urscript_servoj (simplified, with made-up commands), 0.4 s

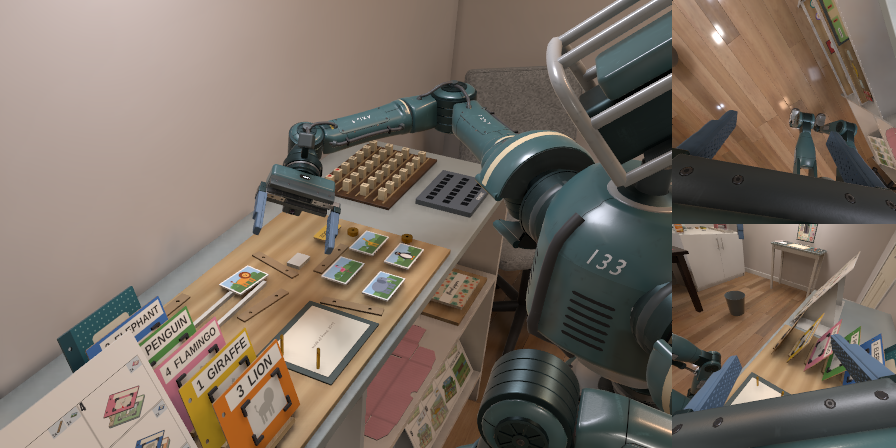R joints 64 95 -69 105 -20 60 -105, 404 -323 231, 31 88 -37, 93 -19 33, 110. L joints 140 67 -123 109 -68 98 -142, 393 339 265, 0 0 -100, 0 -100 0, 110. Torso joints 352. Base. Camera 633 662 827, -25 -83 -49, -96 28 2
right: servoj([1.1126, 1.6662, -1.2127, 1.8382, -0.3562, 1.0540, -1.8396])
right: rq_move(0)
left: servoj([2.4395, 1.1626, -2.1423, 1.8944, -1.1942, 1.7021, -2.4790])
left: rq_move(0)
set_torso([0.352])
set_base([0.000, 0.000, 0.0000])

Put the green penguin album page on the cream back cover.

right: servoj([1.0894, 1.6125, -1.3066, 1.7664, -0.1551, 0.8976, -1.6815])
left: servoj([2.4404, 1.1610, -2.1414, 1.8926, -1.1928, 1.7035, -2.4795])
set_base([0.000, 0.000, -0.0001])
